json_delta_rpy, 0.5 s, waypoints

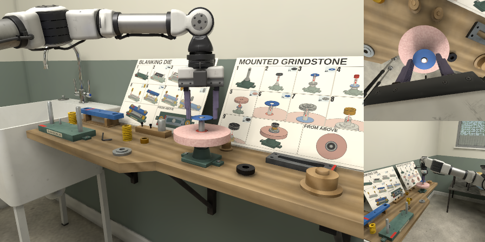R 841 -88 128, 1 -1 -100, 70 -72 1, 57. Base. Camera 377 -598 277, 60 77 -23, 79 -62 -2

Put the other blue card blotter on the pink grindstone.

{"arm": {"position": {"x": 0.5, "y": 0.2, "z": -31.1}, "rotation": {"roll": 0.0, "pitch": -0.1, "yaw": 0.0}, "grip": 0.48}}
